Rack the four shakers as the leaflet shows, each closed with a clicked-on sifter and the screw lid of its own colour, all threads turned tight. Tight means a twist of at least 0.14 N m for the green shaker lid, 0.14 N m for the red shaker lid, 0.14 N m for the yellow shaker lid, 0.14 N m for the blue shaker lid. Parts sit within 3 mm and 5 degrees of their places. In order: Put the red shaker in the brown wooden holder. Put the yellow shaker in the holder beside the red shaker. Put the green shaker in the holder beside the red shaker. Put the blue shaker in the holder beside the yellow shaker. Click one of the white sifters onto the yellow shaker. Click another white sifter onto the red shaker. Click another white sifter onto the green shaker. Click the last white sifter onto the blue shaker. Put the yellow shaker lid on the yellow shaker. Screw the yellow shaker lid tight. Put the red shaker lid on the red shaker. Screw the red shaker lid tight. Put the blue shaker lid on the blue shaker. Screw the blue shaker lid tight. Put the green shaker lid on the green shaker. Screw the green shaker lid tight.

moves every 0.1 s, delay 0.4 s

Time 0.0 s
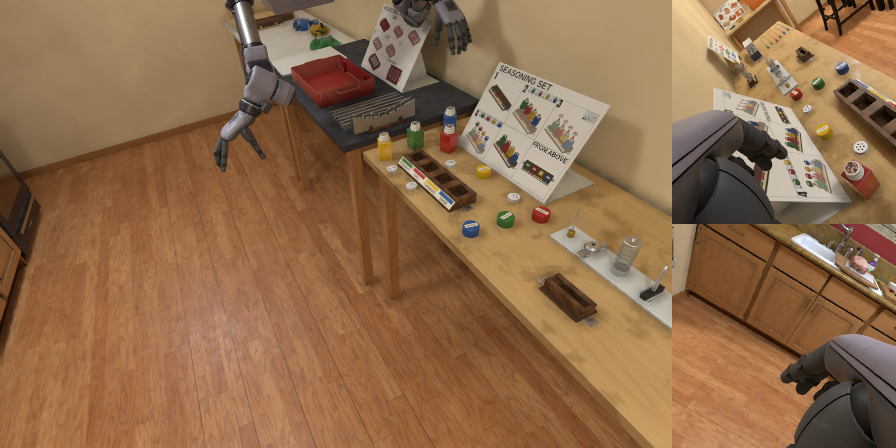C541 R411652498502599487407497464096t515488623i526605624m505606625r484606622l460602603e417627591 L575627606500600500461500592096t515512623i526395624m505394625r484394622l460398603e563621699

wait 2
Lr501511501l500502501
Lr504542494l505524507
Lr505563467l511553495
Lr503550447l512560467
Lr501522458l507538454
Lr500504480l501510466
Lr500501493l499498485
Lr500500495l500499494
R500498500 L500498500r500499496
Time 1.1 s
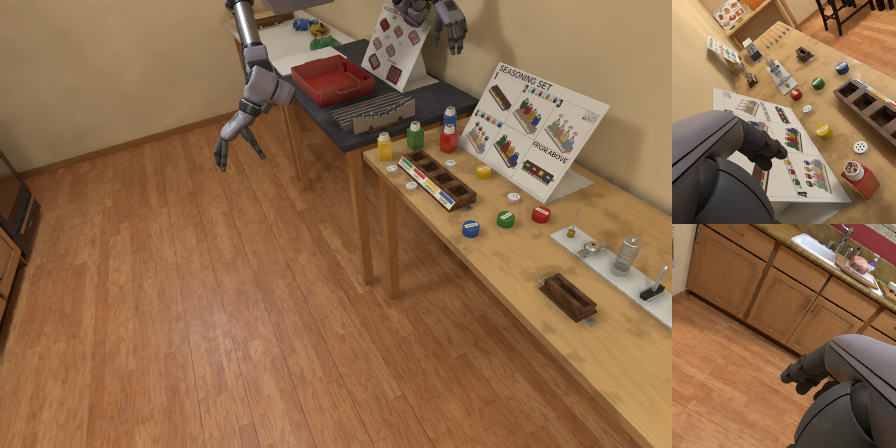C541 R410652498502599487407497464096t515488623i526605624m505606625r484606622l460602603e417627591 L575627606500600500461500592096t515512623i526395624m505394625r489457590l472452597e563621699

R500492500e500492500 L500492500e500492500
R500484500e500483500 L500484500l500500499e499484500
R500476499e500477500 L500477500e501477500
R500473500e500477499 L500473500e505474500
R500475500e500478499 L500474500e503475500
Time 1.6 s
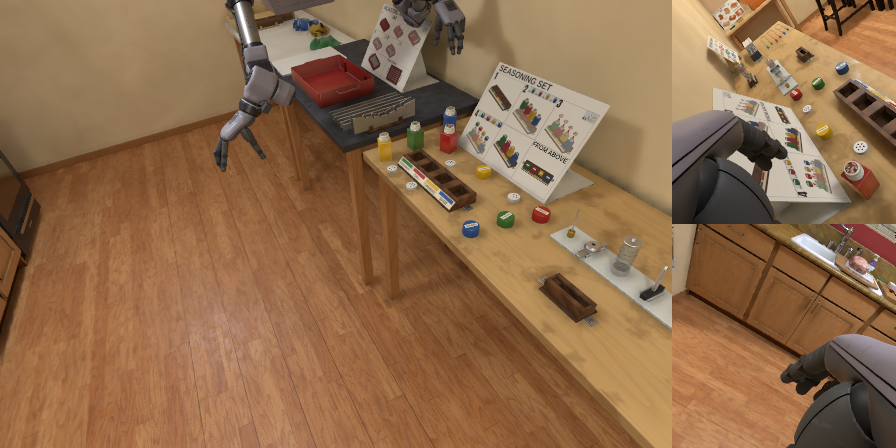C541 R410652498502599487407497464096t515488623i526605624m505606625r484606622l460602603e417627591 L575627607500600500461500592096t515512623i526395624m505394625r489460567l473462560e563621699

R500477500e500478500 L501477500e501477500
R500479500e500479500 L500480500e500479500
R500478500e500479500 L500479500e500479500
R500479500e500479500 L500479500e500479500
R500480500e500479500 L500480500e499480500
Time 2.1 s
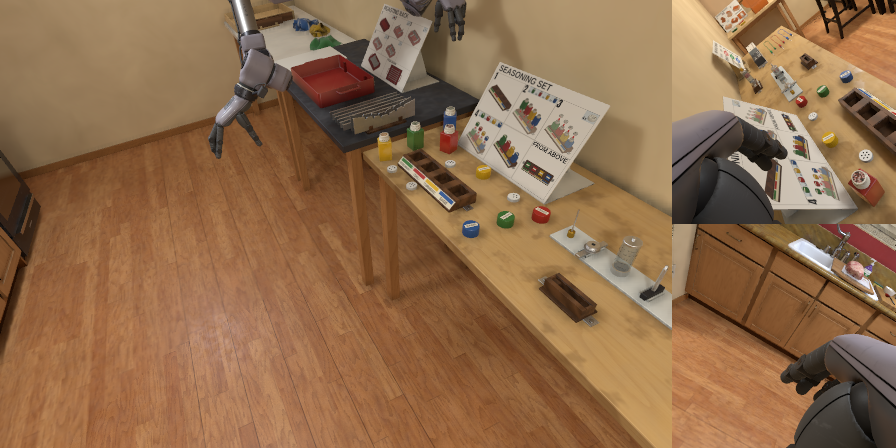C541 R411640498502599486407497464096t515488623i526605624m505606625r484606622l460602603e417616590 L575615606500600500461500592096t515512623i526395624m505394625r489460566l473462560e565609699

R500484500e500480501 L500483500e497482500
R500489500e500484502 L500489500e494487501
hold
hold
hold
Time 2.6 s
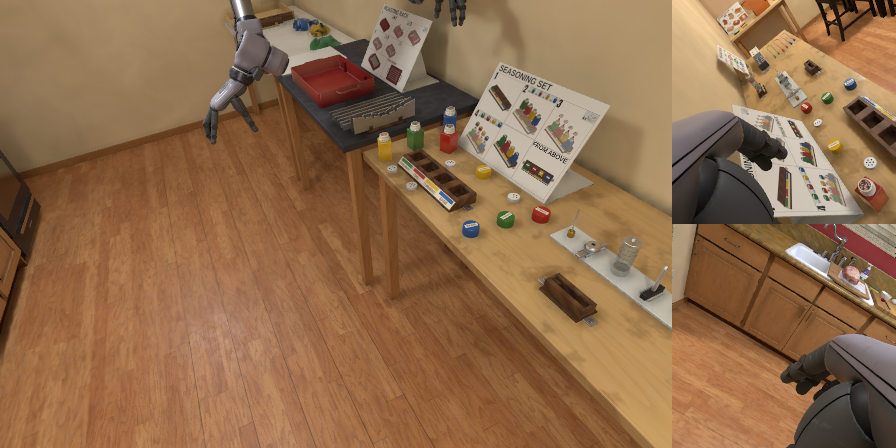C541 R410629498502599487407497464096t515488623i526605624m505606625r484606622l460602603e417605590 L575604606500600500461500592096t515512623i526395624m505394625r489460566l473462560e565598699

hold
hold
L500515499501505499500t500497501i500503501m500503500
L499531496500511496500t500494501i499506501m500507500
L497543489497517492500t500491501i499509501m500510500
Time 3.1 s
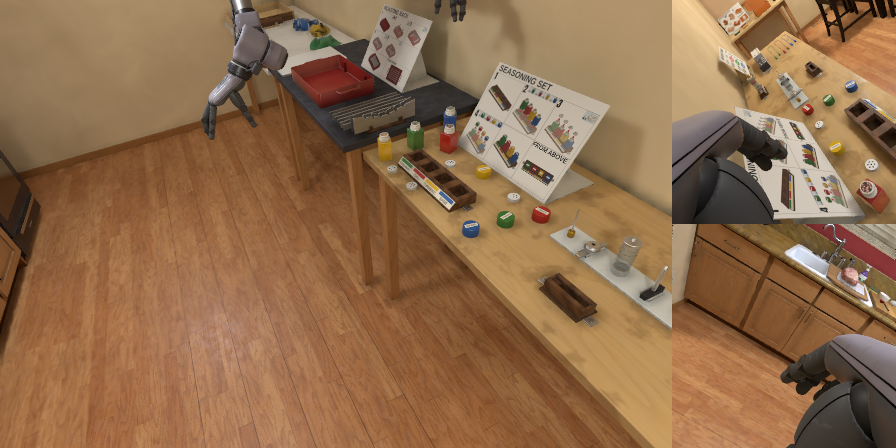C541 R410626498502599487407497464096t515488623i526605624m505606625r484606622l460602603e417601591 L575601607500600500461500592096t515512623i526395624m505394625r489460566l473462560e563595699

L497545479493521489500t500490501i499510500m500510500
L497536466488523487500t500495500i500504500m500505500
L497524456484524487500t500496500i500504500m500505500
L498515449486525488500t500499500i500499500m500501500
L499513449491525490500t500491501i500505500m500505500r500500499l500500499
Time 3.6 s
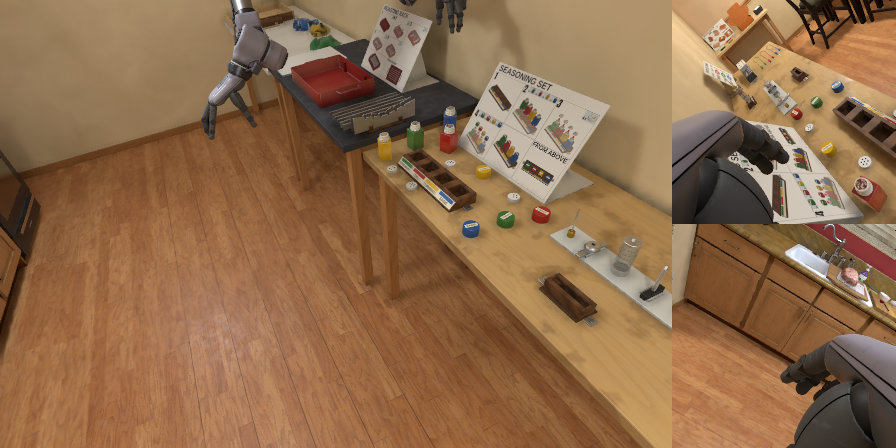C541 R410626498502599487407497464096t515488623i526605624m505606625r484606622l460602603e417601591 L575612604506600499475503597090t515506624i525401626m505401625r489460566l473462560e555602700

L499522455496525492500t500499500i500500499m500501500r500499500l500501500
L499536465500524493500t500497500i500501500m500502500r500499500l500501500
L499547479502524493500t500502499m500499500r500500501l500500501
L499551491503523493500l500499500
L500556499504522493500
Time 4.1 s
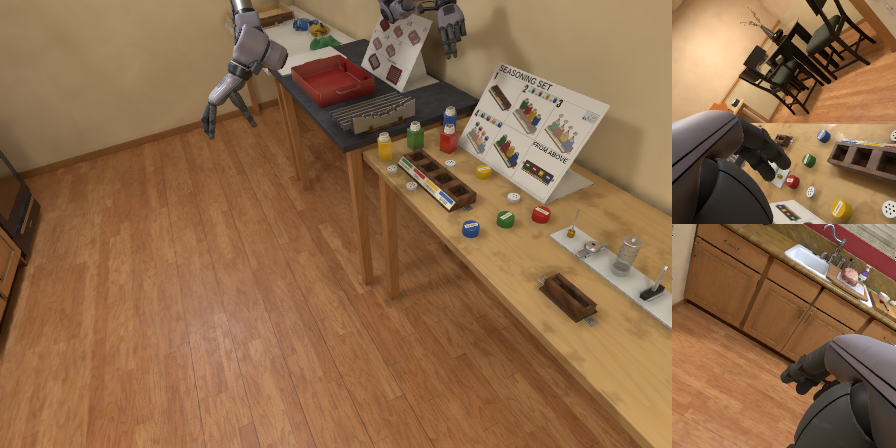C541 R410626498502599487407497464096t515488623i526605624m505606625r484606622l460602603e417601591 L574625581519594473521523595075t515498625i525408626m505408625r489460566l473462559e540611686

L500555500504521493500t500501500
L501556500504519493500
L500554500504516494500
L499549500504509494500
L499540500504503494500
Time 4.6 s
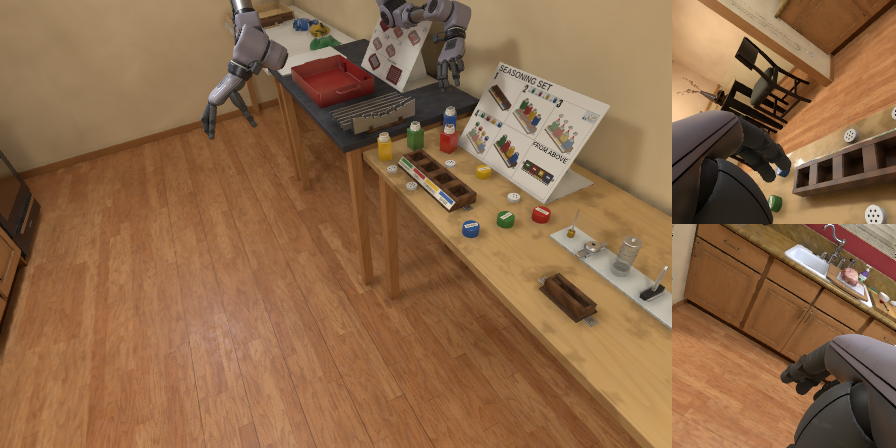C541 R410626498502599487407497464096t515488623i526605624m505606625r484606622l460602603e417601591 L573649571519593468560515578073t515497624i525408626m505409625r489460566l473462559e539611672

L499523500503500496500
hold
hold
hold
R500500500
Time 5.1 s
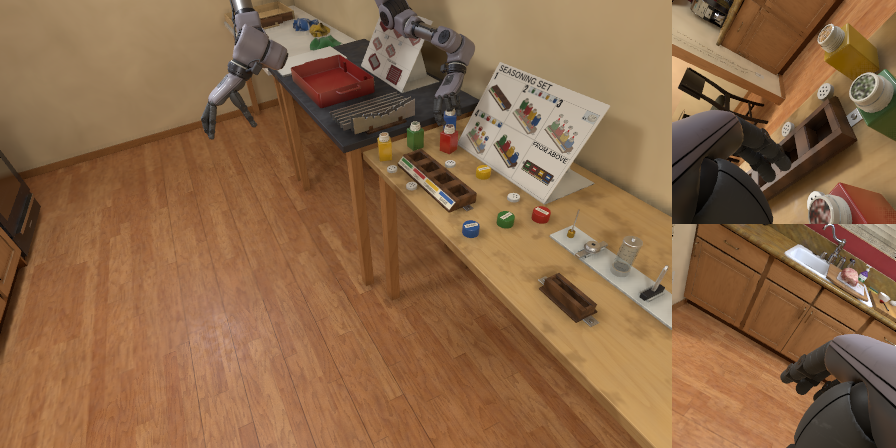C541 R410626498502599487407497464096t515488623i526605624m505606625r484606622l460602603e417601591 L573676571522593471577502563074t515498624i525409626m505409625r489460566l473462559e538609660

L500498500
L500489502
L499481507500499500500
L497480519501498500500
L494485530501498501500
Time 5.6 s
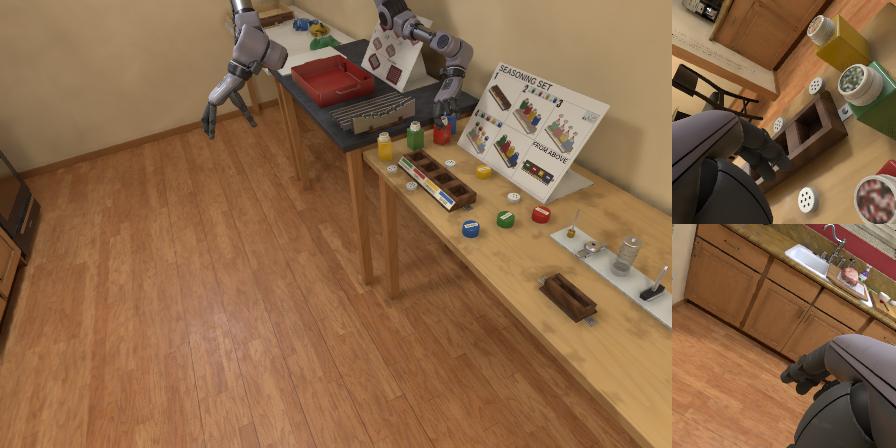C541 R410626498502599487407497464096t515488623i526605624m505606625r484606622l460602603e417601591 L573678571523593472577500563074t515498624i525409626m505409625r489460566l473462559e537609659

L493497532501498501500
L495507526501499501500
L497508514
hold
hold
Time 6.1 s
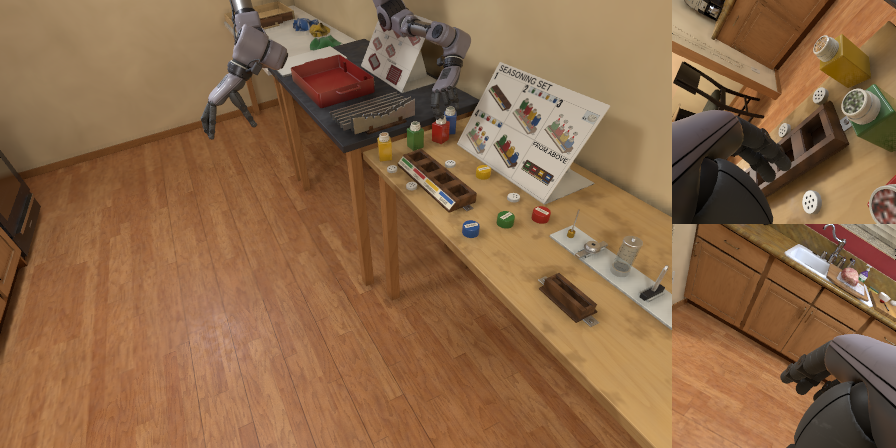C541 R410626498502599487407497464096t515488623i526605624m505606625r484606622l460602603e417601591 L572670578523593473576500565074t515498624i525409626m505409625r489460566l473462559e536612670

hold
hold
B503497502
B508492507
B514485512
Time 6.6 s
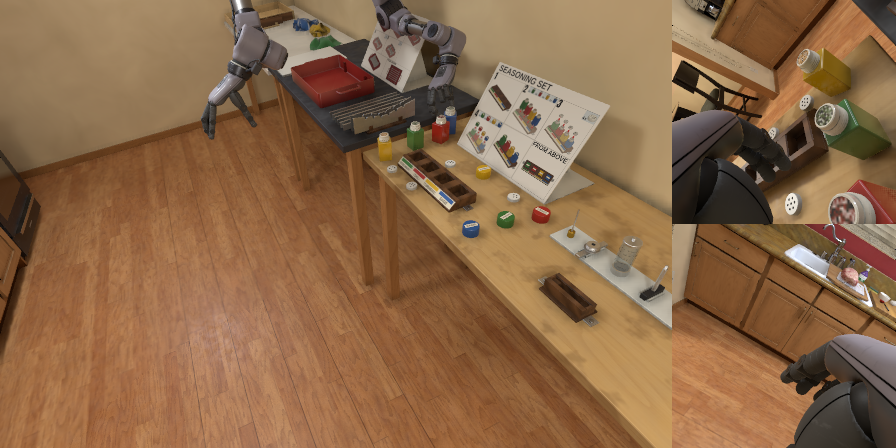C541 R410626498502599487407497464096t515488623i526605624m505606625r484606622l460602603e417601591 L571672585523594474575500566074t515498624i525409626m505409625r489460566l473462559e536613677

L500500499 B520479517
B526473521
B532468526
B536464529
B540460533
B544456537
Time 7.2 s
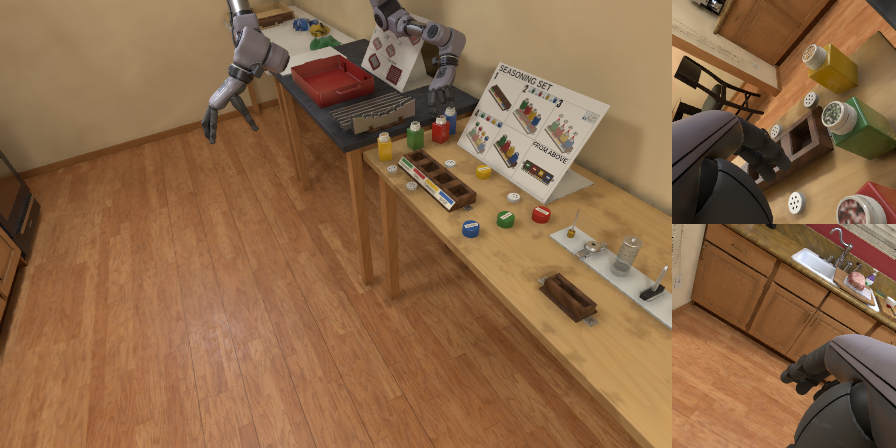C541 R413626490502599487408497461096t515488623i526605624m505606625r484606622l460602603e417601583 L570672582524594475573500568074t515498624i525409626m505409625r489460566l473462559e533613673

B547454539
B550451540
B551450541
B552449543
B551450542
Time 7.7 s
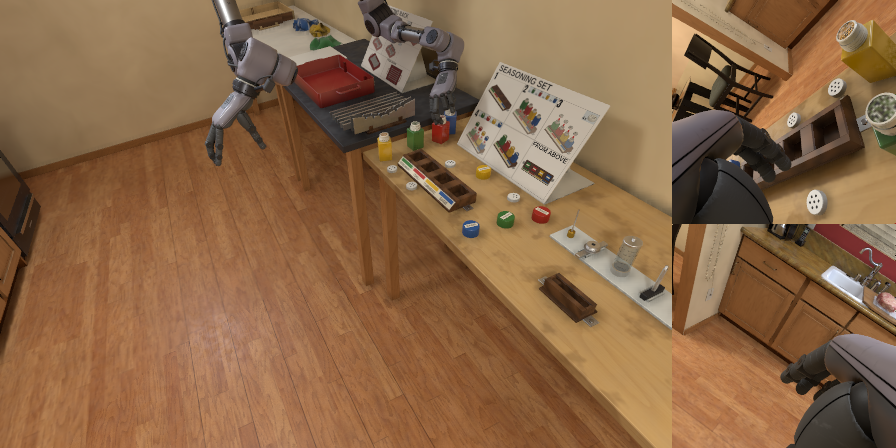C541 R423626461503599487413497451096t515488623i526605624m505606625r484606622l460602603e417601554 L570672570526594477565500576074t515498624i525409626m505409625r489460566l473462559e522613656

B551450542
B550451541
B548452539
B545456536
B541459534
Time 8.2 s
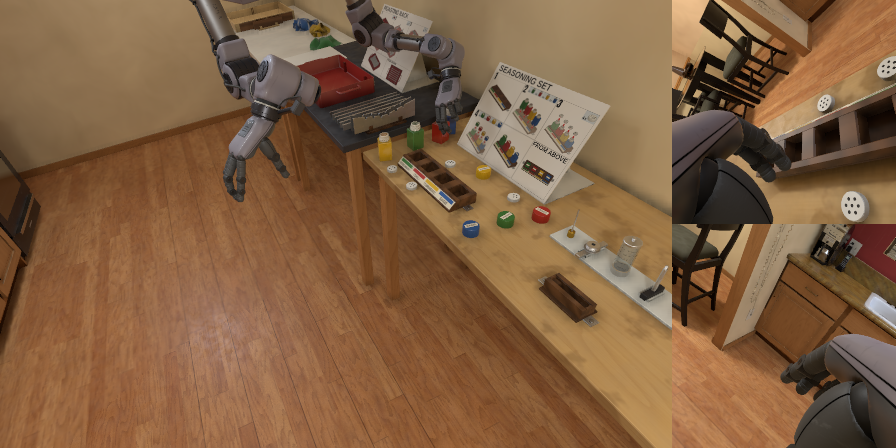C541 R443626424505599488422497438096t515488623i526605624m505606625r484606622l460602603e423601515 L571672554529594482553500585074t515498624i525409626m505409625r489460566l473462559e511613632

B538462532
B533466528
B529471524
B523477519
B516484513
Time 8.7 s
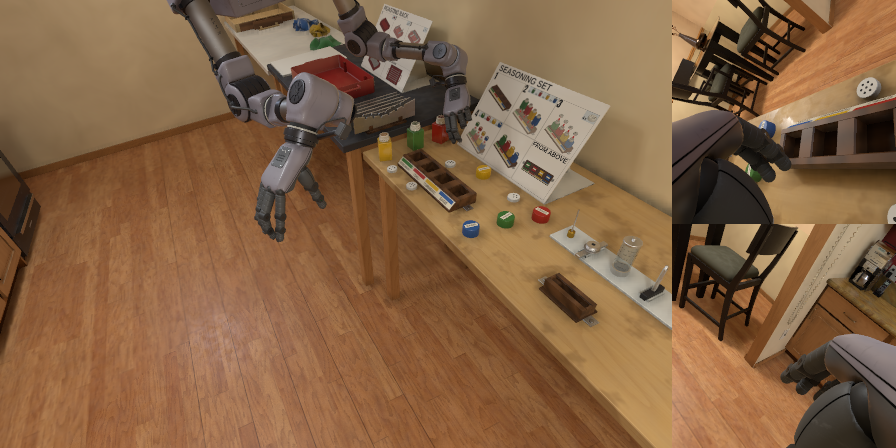C541 R466626392507599489431497428096t515488623i526605624m505606625r484606622l460602603e434601480 L575672539532594486541500591074t515498624i525409626m505409625r489460566l473462559e504613608

B510489509
B505495504
hold
hold
hold
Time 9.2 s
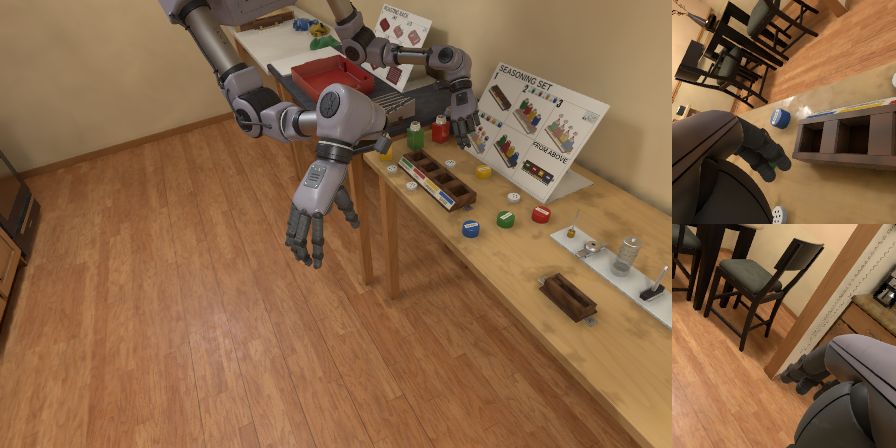C541 R482626376508599489437497422096t515488623i526605624m505606625r484606622l460602603e442601460 L578672531533594489533500594074t515498624i525409626m505409625r489460566l473462559e502613594

hold
hold
L498504513500493500500t500497500i500502500m500503500
L496507528500485501500t500496500i500501500m500502500
L494507543498478505500t500486500i500505500m500506499r500500498l500500499
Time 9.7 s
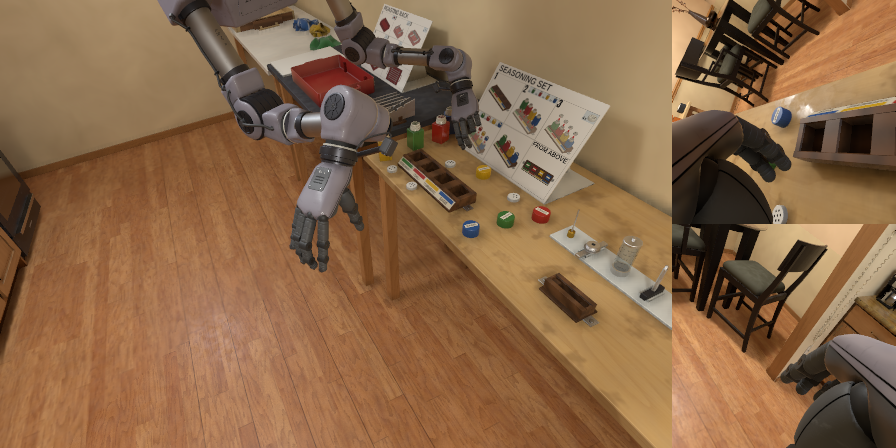C541 R483626375508599489437497422096t515488623i526605624m505606625r484606622l460602603e442601459 L578672530533594489532500595074t515498624i525409626m505409625r489460566l473462559e502613593

L495504550495473509500t500499500i500501500m500501500r500500499l500501500
L495502554493470510500i500501500
L494502555492469509500r500500501l500500501
L493501556493468505500
L493501555496468502500
